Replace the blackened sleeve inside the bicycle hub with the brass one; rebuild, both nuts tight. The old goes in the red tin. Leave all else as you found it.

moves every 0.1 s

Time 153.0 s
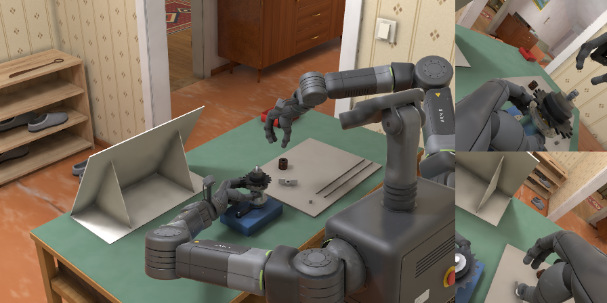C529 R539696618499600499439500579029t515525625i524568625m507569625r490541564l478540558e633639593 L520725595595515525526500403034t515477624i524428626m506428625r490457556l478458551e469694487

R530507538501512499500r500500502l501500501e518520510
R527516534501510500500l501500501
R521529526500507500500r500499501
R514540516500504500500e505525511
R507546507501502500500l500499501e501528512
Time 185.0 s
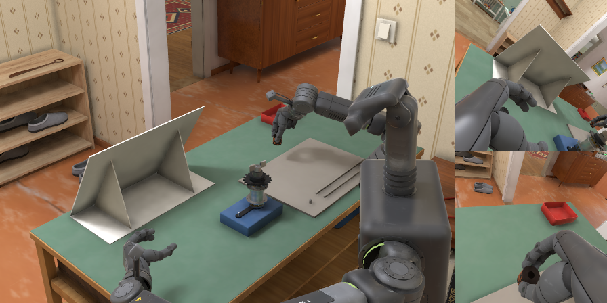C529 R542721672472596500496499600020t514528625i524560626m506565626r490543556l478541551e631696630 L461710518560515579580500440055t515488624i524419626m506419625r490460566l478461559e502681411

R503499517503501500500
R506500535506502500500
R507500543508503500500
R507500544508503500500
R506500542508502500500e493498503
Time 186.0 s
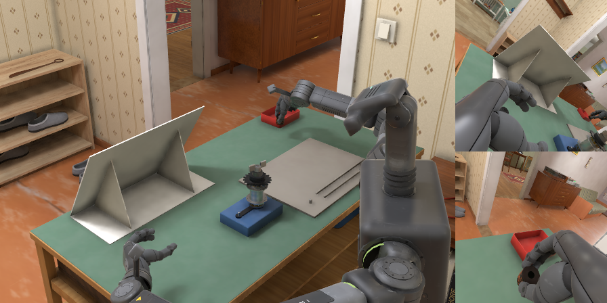C529 R548723716475593525505475597020t514528625i524560626m506565626r490543556l478541551e625691633 L461710518560515579580500440055t515488624i524419626m506419625r490460566l478461559e502681411

R507501543509503500500
R507500543509503500500
R506500543508503500500
R506500542508503500500
R507499542509503500500
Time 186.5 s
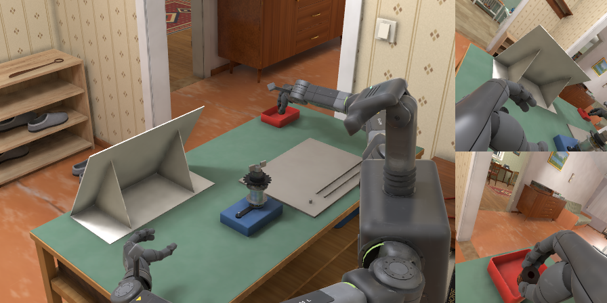C529 R552725741477589540509461592020t514528625i524560626m506565626r490543556l478541551e612684636 L461710518560515579580500440055t515488624i524419626m506419625r490460566l478461559e502681411

R507499539508502500500
R504498525506502500500
R501497509503501500500
hold
hold
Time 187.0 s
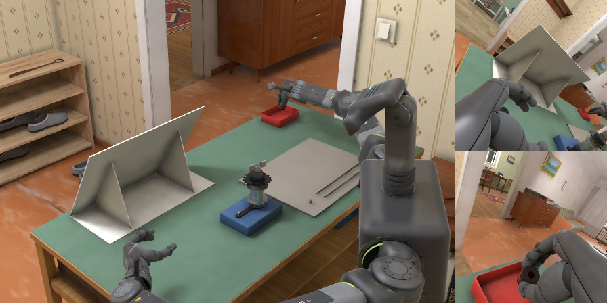C529 R553725750478586545511456589020t514528625i524560626m506565626r490543556l478541551e598682637 L461710518560515579580500440055t515488624i524419626m506419625r490460566l478461559e502681411

hold
hold
hold
R501497497
hold
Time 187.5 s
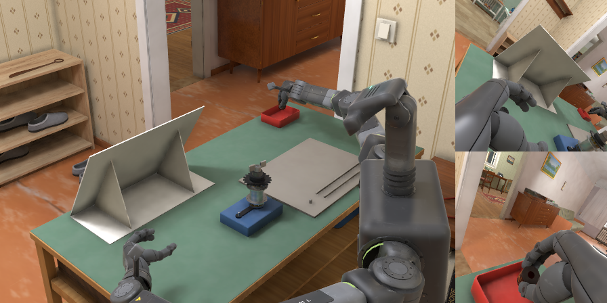C529 R553725750478586546511456589020t514528625i524560626m506565626r490543556l478541551e599682637 L460710518560515579580500440055t515488624i524419626m506419625r490460566l478461559e502681411

hold
hold
R499507501
R499516504
R499520505
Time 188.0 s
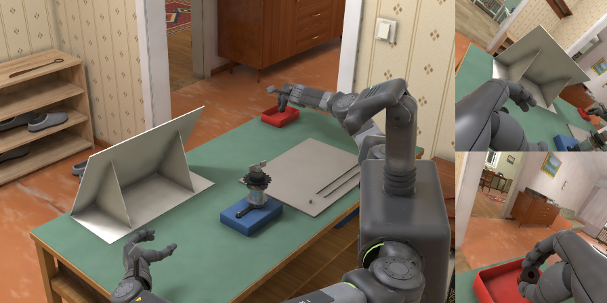C529 R553730751478586545511456589020t514528625i524560626m506565626r490543556l478541551e594684637 L461710518560515579580500440055t515488624i524419626m506419625r490460566l478461559e502681411

R499518504
R500510502
R501501499
hold
hold
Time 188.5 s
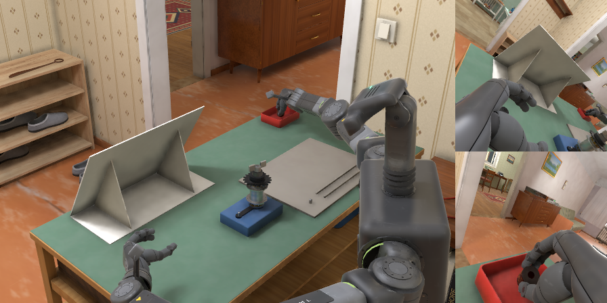C529 R552734753478586546511456589020t514528625i524560626m506565626r490543556l478541551e587689636 L461710518560515579580500440055t515488624i524419626m506419625r490460566l478461559e502681411

hold
hold
R501499498
R501501498
R501503498
R501504497
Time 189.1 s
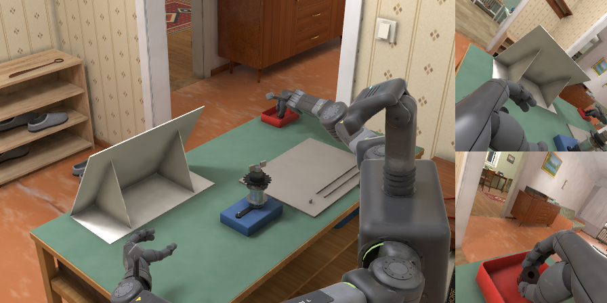C529 R552736753478586545511456589020t514528625i524560626m506565626r490543556l478541551e586690636 L461710518560515579580500440055t515488624i524419626m506419625r490460566l478461559e502681411

R501503497
R502503498
R501503498
R501503498
R501497497
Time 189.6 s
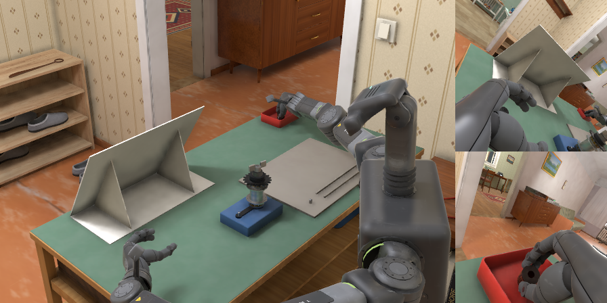C529 R552738753478586546511455589020t514528625i524561626m506565626r490543556l478541551e584693635 L461710518560515579580500440055t515488624i524419626m506419625r490460566l478461559e502681411

R501497498
hold
hold
hold
hold
R500498498t501513497i499493498m500492497
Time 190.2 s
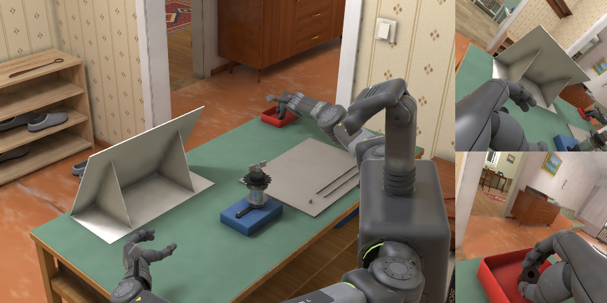C529 R552738753478586546511456589020t514528625i524561626m506565626r490543556l478541551e585693636 L461710518560515579580500440055t515488624i524419626m506419625r490460566l478461559e502681411

Rt500504499i500498499m500497499
Rt500499500i500501500m500501500
Rt500499500i500502500
Rt500499500i500502500m500502500
Rt500498500i500502500m500502500
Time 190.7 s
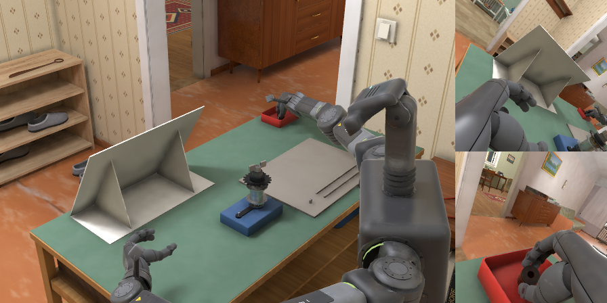C529 R552738753478586546511456589024t514526625i524563626m506567626r490543556l478541551e584693635 L461710518560515579580500440055t515488624i524419626m506419625r490460566l478461559e502681411

Rt501495500i499507500m500506500r500499501l500499501
Ri499508500r500499502l500499504
Rt501498499i500506499r500498506l500499503
Rm500501499r500499504l501499506
R501497498t500501500m500499500r500497504
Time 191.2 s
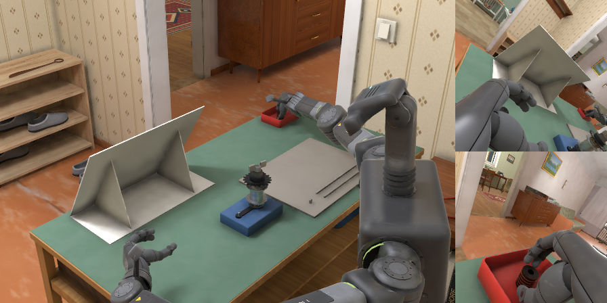C529 R552738753478586546511456589035t515522624i524571625m506573626r490541561l478540555e584693635 L461710518560515579580500440055t515488624i524419626m506419625r490460566l478461559e502681411

R501493498m500498499r500498503l501499504
R501488498m500498500r500499503
R501485498
R501484497
R502478494r500501501
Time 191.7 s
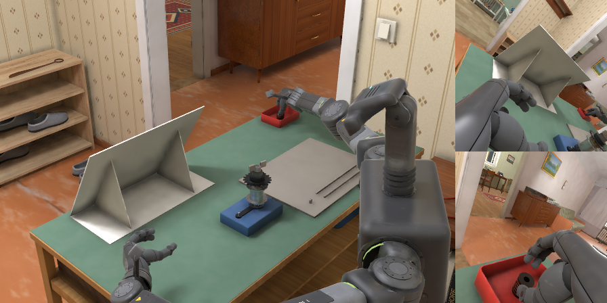C529 R552733753478586546511456589033t515523625i524571625m506571625r490539564l479539559e588688636 L461710518560515579580500440055t515488624i524419626m506419625r490460566l478461559e502681411

R503471491r500501501
R505468485498500501500r500501501
R506469479496500501500r500500501
R507471470494500501500
R509474464492500501500
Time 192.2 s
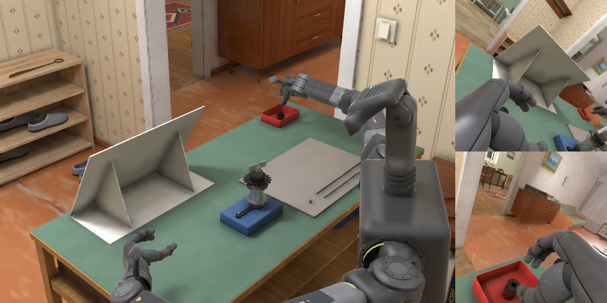C529 R554718744477588541512461591033t515523625i524571625m506571625r490540566l479539559e609682637 L461710518560515579580500440055t515488624i524419626m506419625r490460566l478461559e502681411

R511475461490499501500
R511476460489499501500
R510476460489499501500
R509479464490499501500
R506486476493500500500
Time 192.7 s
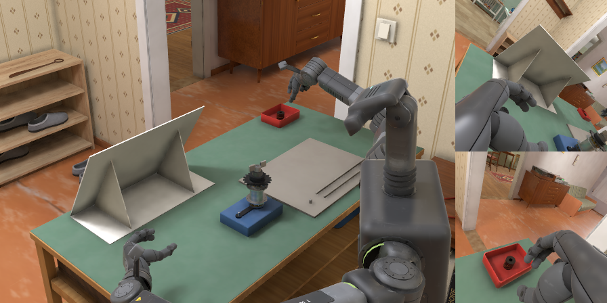C529 R560706723475593525512477597033t515523625i524571625m506571625r490540566l479539559e623689633 L461710518560515579580500440055t515488624i524419626m506419625r490460566l478461559e502681411

hold
hold
R500500499
hold
hold
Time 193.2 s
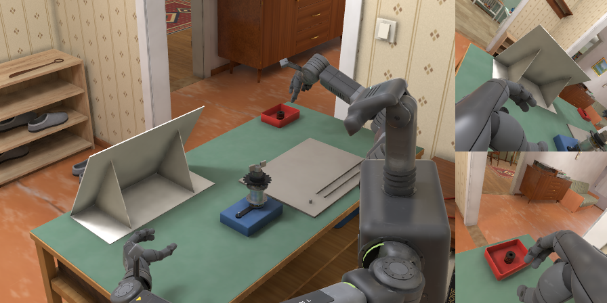C529 R560705721475594523513480597033t515523625i524571625m506571625r490540566l479539559e624689633 L461710518560515579580500440055t515488624i524419626m506419625r490460566l478461559e502681411

hold
hold
hold
hold
hold
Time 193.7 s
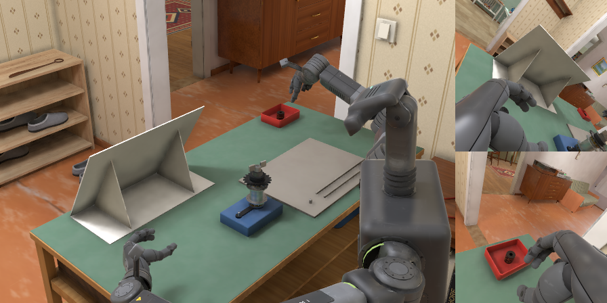C529 R560705721475594523512480597033t515523625i524571625m506571625r490540566l479539559e624689633 L461710518560515579580500440055t515488624i524419626m506419625r490460566l478461559e502681411

done
